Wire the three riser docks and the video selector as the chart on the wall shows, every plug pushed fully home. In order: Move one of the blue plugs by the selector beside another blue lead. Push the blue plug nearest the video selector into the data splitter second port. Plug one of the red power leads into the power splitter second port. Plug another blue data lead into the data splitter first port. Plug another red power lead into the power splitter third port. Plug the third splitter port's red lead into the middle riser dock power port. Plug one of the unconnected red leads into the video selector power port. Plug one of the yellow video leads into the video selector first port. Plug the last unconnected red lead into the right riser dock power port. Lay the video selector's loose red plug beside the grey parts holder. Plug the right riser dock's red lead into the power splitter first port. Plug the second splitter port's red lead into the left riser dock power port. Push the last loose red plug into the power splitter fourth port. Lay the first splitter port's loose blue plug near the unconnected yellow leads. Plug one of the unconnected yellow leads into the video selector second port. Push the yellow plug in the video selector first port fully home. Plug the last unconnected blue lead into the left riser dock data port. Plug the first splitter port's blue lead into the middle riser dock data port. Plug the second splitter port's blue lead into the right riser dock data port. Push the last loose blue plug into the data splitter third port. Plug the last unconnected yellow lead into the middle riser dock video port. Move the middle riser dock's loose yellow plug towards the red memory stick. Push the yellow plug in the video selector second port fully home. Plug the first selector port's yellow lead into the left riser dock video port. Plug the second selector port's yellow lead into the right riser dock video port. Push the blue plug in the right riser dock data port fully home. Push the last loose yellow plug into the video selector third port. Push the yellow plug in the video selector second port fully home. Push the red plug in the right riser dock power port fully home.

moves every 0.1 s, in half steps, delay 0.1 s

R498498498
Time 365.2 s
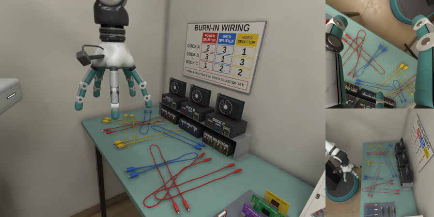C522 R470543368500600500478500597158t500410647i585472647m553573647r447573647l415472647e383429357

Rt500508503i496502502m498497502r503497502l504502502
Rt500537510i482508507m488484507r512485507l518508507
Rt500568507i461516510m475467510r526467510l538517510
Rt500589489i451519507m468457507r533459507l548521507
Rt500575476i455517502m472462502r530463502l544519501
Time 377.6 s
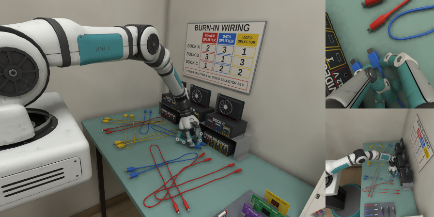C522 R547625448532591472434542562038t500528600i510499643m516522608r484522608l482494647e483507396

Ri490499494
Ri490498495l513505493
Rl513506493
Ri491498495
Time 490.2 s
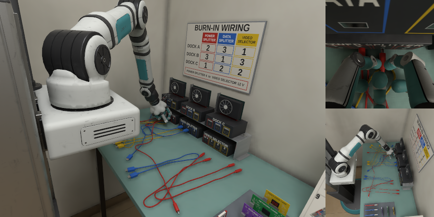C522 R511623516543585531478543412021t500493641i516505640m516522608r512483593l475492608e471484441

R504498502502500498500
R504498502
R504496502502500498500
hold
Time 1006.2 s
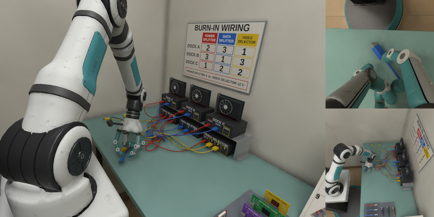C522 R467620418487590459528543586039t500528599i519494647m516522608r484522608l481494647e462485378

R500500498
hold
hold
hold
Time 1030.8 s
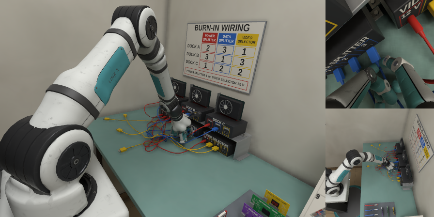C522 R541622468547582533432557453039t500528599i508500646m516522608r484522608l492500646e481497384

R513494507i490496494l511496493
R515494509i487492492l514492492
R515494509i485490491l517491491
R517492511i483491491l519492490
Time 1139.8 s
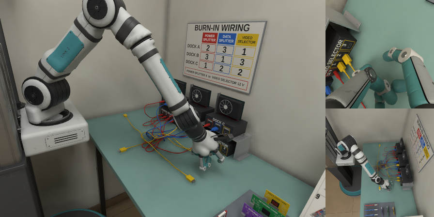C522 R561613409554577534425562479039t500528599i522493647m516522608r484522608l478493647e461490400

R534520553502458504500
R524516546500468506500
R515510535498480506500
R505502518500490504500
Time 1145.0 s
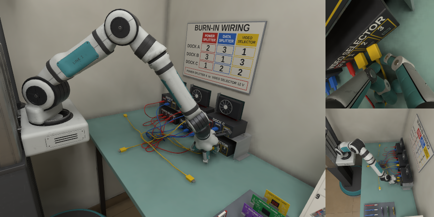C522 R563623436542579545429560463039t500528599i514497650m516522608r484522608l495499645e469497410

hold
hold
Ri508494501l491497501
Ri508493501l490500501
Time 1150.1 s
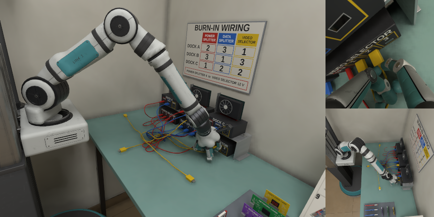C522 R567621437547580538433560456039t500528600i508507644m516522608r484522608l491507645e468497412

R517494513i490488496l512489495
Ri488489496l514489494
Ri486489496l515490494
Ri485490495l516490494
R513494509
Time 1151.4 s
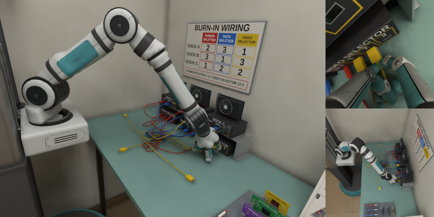C522 R565622436547580538433560456039t500528599i509499645m516522608r484522608l491499645e468496412

R502496502
R498498498
hold
hold
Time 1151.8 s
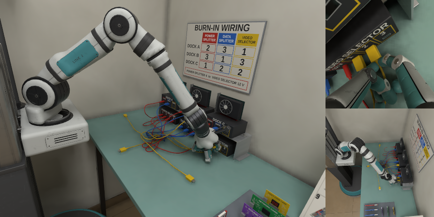C522 R564622435547580538433560456039t500528600i509496646m516522608r484522608l492496646e467496412

hold
Ri509497501l491497501
hold
Ri509497500l491497500
Ri509496500l491495500
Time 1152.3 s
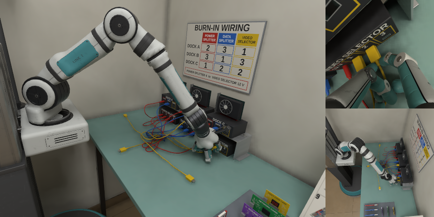C522 R565622435547580538433560456039t500528599i514495645m516522608r484522608l487496645e467496412

Ri508495501l491494501
Ri500499501l493492503
Ri497502501l501499502
Ri495503501l505504501
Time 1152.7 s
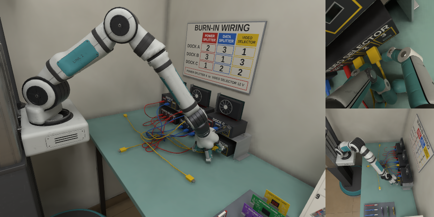C522 R565622435547580538434560456039t500528600i519492646m516522608r484522608l479489647e467496412

Rl508508500
Rl505505499
Rl506504498
Ri499501499l506502498
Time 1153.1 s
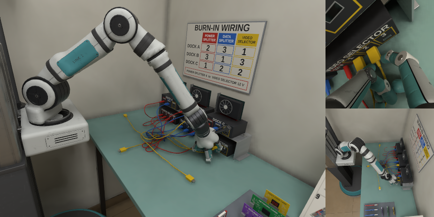C522 R565622435547580538434560456039t500528599i516494647m516522608r484522608l485497647e467496412

Rl504500498
R494494496l502497498
R489490493502498502500i499500500l500495498
R489488489511494509500l498494499
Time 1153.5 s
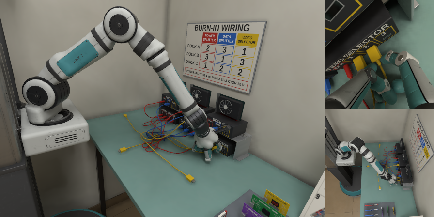C522 R564621435547580539434560456039t500528600i515495646m516522608r484522608l488495645e467495411

R493490485519490515500l497499501
R503494468515492511500l497502502
R512494449i501500500
R517488440496504498500
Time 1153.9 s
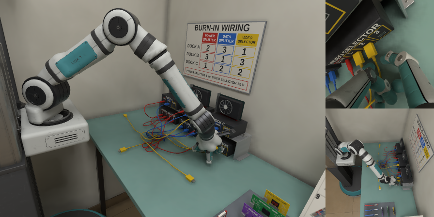C522 R564620428539578548431560458039t500528599i515495646m516522608r484522608l484494646e469498405

R515486441492508495500
R509490461
hold
hold
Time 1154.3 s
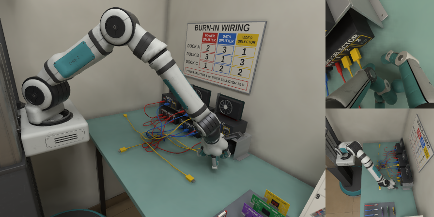C522 R567618420542579544431560459039t500528600i516495646m516522608r484522608l484494646e468497402

hold
R485484487496514496500
R470470472492528495500
R453458462490542495500
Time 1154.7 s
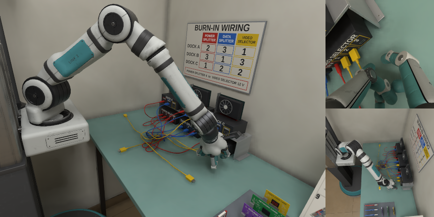C522 R564615417548580537428560464039t500528599i516495646m516522608r484522608l484495646e464492403

R445456460488552497500
R437456471488556499500
R439462485492556501500
R445472494494548502500
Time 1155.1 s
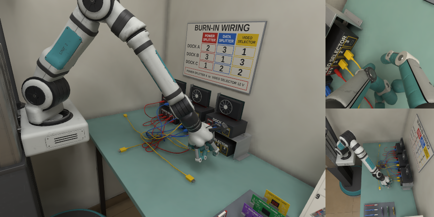C522 R552606409558581509420559491039t500528600i516495646m516522608r484522608l484495646e449479408

R456482501496538504500
R462484505498534502500
R460484507500538500500
R451480512500546500500
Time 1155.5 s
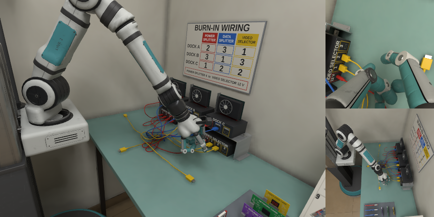C522 R543602410557581491420558514039t500528600i516495646m516522608r484522608l484495646e440474413

R443478517498550504500
R439478521500554504500
R442478527500558504500
R442480531502558504500
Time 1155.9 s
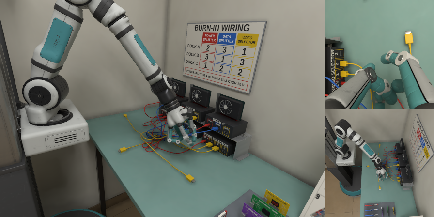C522 R530597414548582470431557545039t500528599i516495646m516522608r484522608l484495646e433471419

R445484535502558504500
R447484538502560504500
R449486542502560502500
R449488544502558502500
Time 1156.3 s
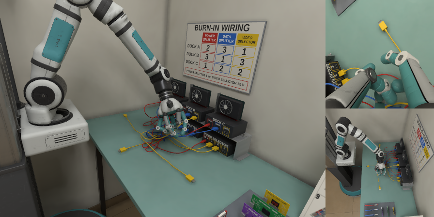C522 R518594422529584454457555571039t500528600i516495646m516522608r484522608l484495646e431471424

R451488546502558504500
R452490548504560504500
R454494550504560502500
R454494552502558502500
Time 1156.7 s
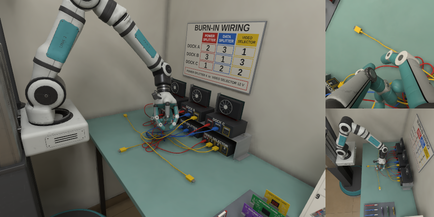C522 R506592432506585447492553584039t500528599i516495646m516522608r484522608l484495646e434473429

R454494552504558502500
R456496550504560500500
R458498550504560500500
R458500551504560502500
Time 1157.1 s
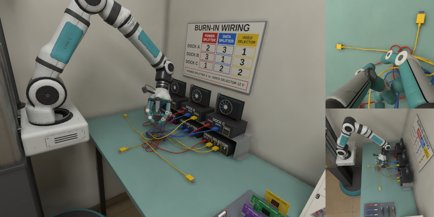C522 R496591444484586451529552580039t500528600i516495646m516522608r484522608l484495646e436475433

R458500551504558502500
R460502551504558500500
R460502549504560498500
R460504551504560498500
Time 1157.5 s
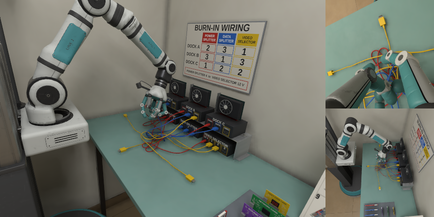C522 R486591455465587464562550561039t500528599i516495646m516522608r484522608l484495646e438476435

R460506551504560500500
R460508551504560500500
R462508551504558498500
R462510553504558498500
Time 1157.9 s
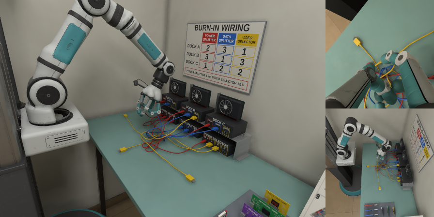C522 R477593468455587483583548529039t500528600i516495646m516522608r484522608l484495646e437476435

R462512553504560498500
R462512553504560498500
R464514555502560496500
R464518555502560496500
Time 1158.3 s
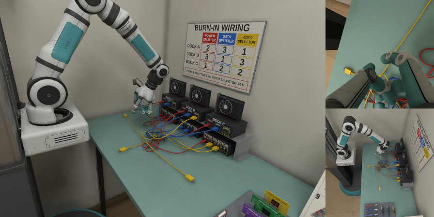C522 R468596481454589504588546490039t500528599i516495646m516522608r484522608l484495646e433474435

R466520557502558498500
R467522559502558498500
R469524559502560496500
R467526559502560496500
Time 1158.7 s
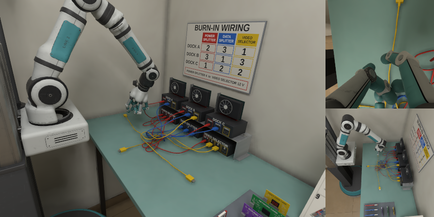C522 R461601495462589523576545452039t500528600i516495646m516522608r484522608l484495646e429473435

R467528561502558496500
R469528563500558498500
R471528561500558498500
R472526556500554498500
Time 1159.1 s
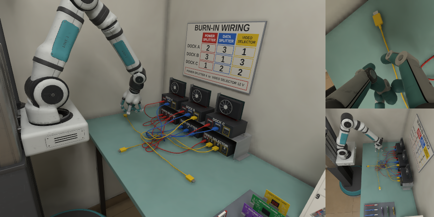C522 R454608509476590536548543424039t500528600i516495646m516522608r484522608l484495646e425472439

R476522548500546498500
R483516535502534498500
R490510523502522498500
hold
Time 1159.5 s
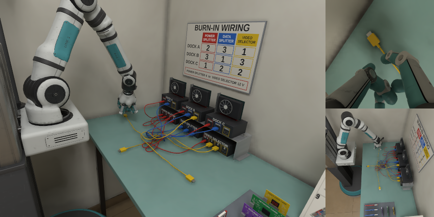C522 R451612518487591540527542413039t500528599i516495646m516522608r484522608l484495646e423473443

R498498500
R500498498
hold
Ri507497500l493498500
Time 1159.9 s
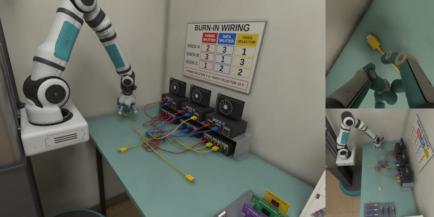C522 R451612518488591541526542413039t500528600i516495646m516522608r484522608l484495646e423473444

hold
Ri506498500
hold
hold
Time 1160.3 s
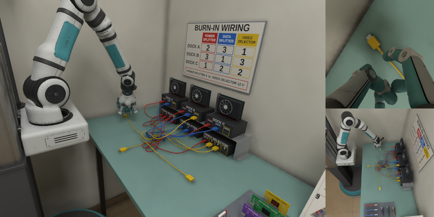C522 R451612518488591541526542413039t500528599i523493646m516522608r484522608l477493646e423473444

Rl499500500
hold
R500498498500502500500
hold
hold
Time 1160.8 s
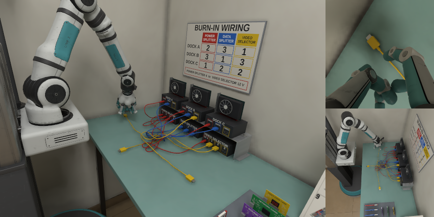C522 R451612518488591541526542413039t500528599i523492646m516522608r484522608l477493646e423473444

hold
hold
R500498496
R500498494
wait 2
R497512514500492500500
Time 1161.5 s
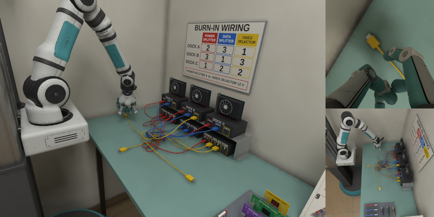C522 R451612518488591541525542413039t500528600i523492646m516522608r484522608l477493646e423473443

R493528533500484500500
R489536539500482500500
R489534535500484500500
R493530519502490500500
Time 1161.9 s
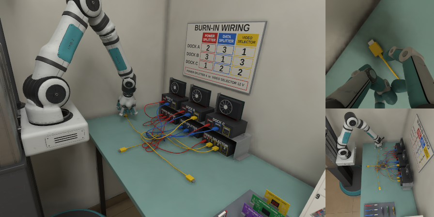C522 R449618525484591539535542416039t500528599i523493646m516522608r484522608l477493646e427479453

R498526504
R500518498
R500510498
hold
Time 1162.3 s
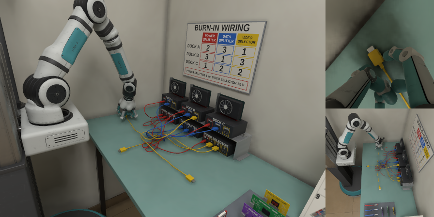C522 R448624527482591539537542417039t500528600i523493646m516522608r484522608l477493646e429482456

hold
hold
Ri491503500l509503500
Ri485505494l515505494
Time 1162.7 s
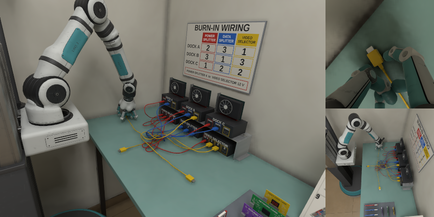C522 R448624527483590539537543418039t500528600i521493647m516522608r484522608l478493647e429482456

Ri484505493l516505493
Ri482506489l518506489
Ri481504488l519504488
Rl518502489
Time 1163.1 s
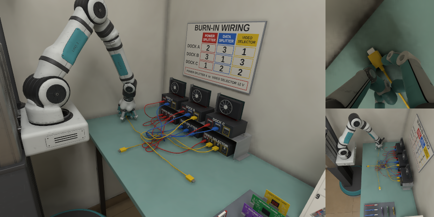C522 R448624527483590539537543418039t500528599i516498645m516522608r484522608l484498645e429482456

Ri482501489
hold
hold
R500488496
R500478496
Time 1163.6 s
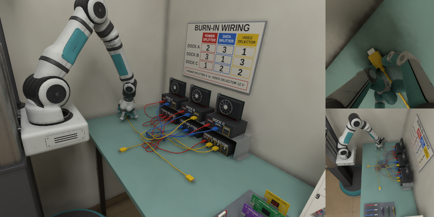C522 R448624527483590539537543418039t500528600i515498645m516522608r484522608l484498645e428481455

R500462498
R500456498
R500468498
hold
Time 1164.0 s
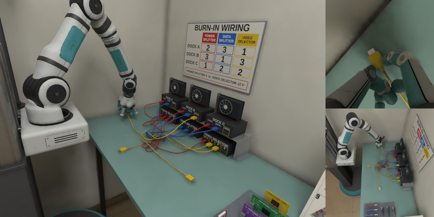C522 R449616527483590539537543418039t500528599i515498645m516522608r484522608l484498645e426478451

hold
hold
R497470490500496500500
R496444480500488500500
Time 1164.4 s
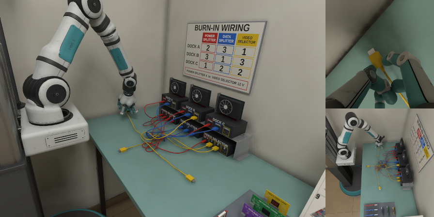C522 R448615526482591539537542418039t500528600i515498645m516522608r484522608l484498645e425477449

R495434458500468500500
R495440436500450500500
R498446422502442502500
R499452416500442502500
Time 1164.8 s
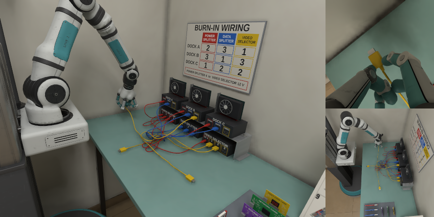C522 R447602516473590533559543431039t500528599i515498645m516522608r484522608l484498645e421471438

R505456411500440502500
R509456407500440502500
R514456401498440500500
R518458398498440500500
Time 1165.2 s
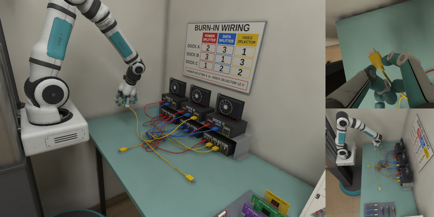C522 R448592496460590519582544463039t500528600i515498645m516522608r484522608l484498645e418468430

R522462398498440500500
R526466400498440500500
R532472403498440502500
R537476407496440502500
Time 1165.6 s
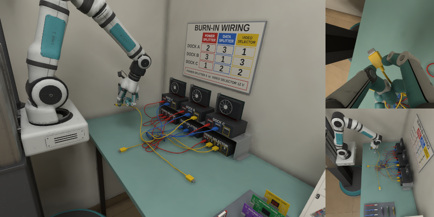C522 R452584474457590500590543503039t500528599i515498645m516522608r484522608l484498645e416466424

R543482410496440500500
R547486412498440500500
R549492414498438502500
R554494417498438502500
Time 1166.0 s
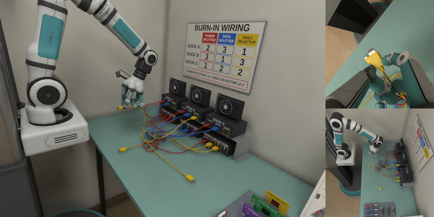C522 R462581454460590481580544541039t500528600i515498645m516522608r484522608l484498645e416466422

R556498423496440500500
R558500427496440500500
R561502431496440500500
R563504433496440500500
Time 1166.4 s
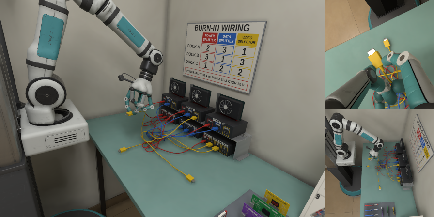C522 R475581437472589464554546571039t500528599i515498645m516522608r484522608l484498645e418467421

R563508439496440500500
R564510443496440500500
R566512447494440500500
R568514450494440498500
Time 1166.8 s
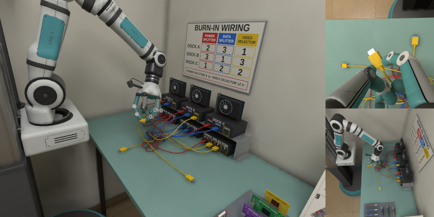C522 R489582424490588453518548586039t500528600i515498645m516522608r484522608l484498645e421467421

R571514454496438498500
R571516456494438496500
R571520460487438487500
R572522466482436479500
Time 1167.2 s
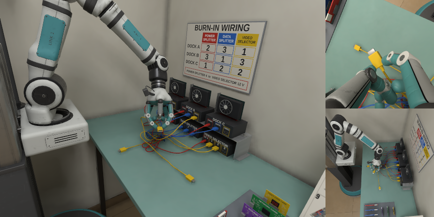C522 R505586413514585449480553582039t500528600i515498645m516522608r484522608l484498645e423467420

R572522472484436479500
R574524476488438481500
R576524478493442487500
R575526480497444492500
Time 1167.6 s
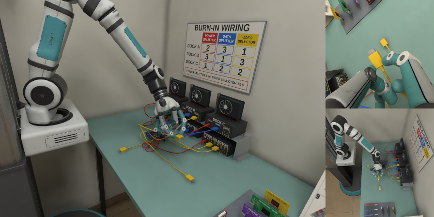C522 R522590407548575455454565561039t500528599i515498645m516522608r484522608l484498645e427469418

R573528484500444496500
R569528490500444502500
R564526495500446506500
R558524497499450508500
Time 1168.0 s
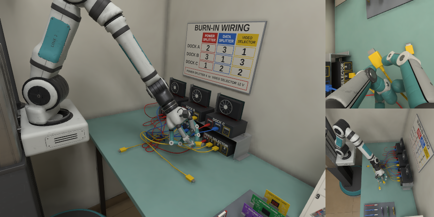C522 R539596405562575477434566537039t500528600i515498645m516522608r484522608l484498645e436472414

R544522499499458508500
R530516502499468508500
R522510504498476506500
R520508504496478506500
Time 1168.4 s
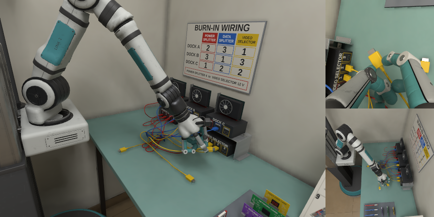C522 R548601405561579493423562515039t500528599i515498645m516522608r484522608l484498645e443476411

R520508504496478506500
R522510504496476506500
R527514506498472504500
R529516510498468504500
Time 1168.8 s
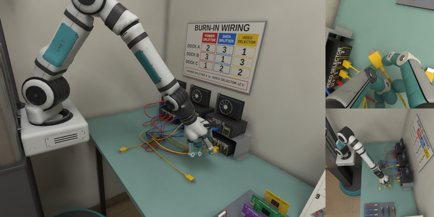C522 R553604406557582502418557499039t500528600i515498645m516522608r484522608l484498645e449479409

R529516512498466502500
R531522516498462504500
R540536529498452504500
R544546545498450506500
